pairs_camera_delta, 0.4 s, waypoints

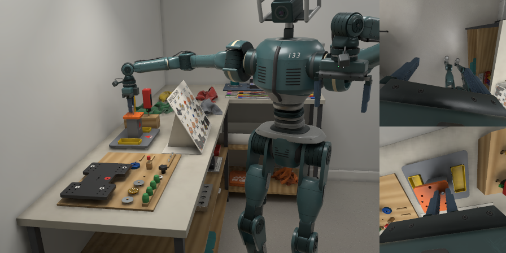R -300 -87 1901, 4 96 29, 17 -30 94, 15. L 406 -59 997, 4 95 32, -81 -15 56, 110. Base. Camera 673, -4 -95 -32

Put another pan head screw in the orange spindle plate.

R: position x=+1 y=-42 z=-26 grip=+11 | L: position x=+0 y=+0 z=+0 | base forward=+0 left=+0 turn_left=+0.0
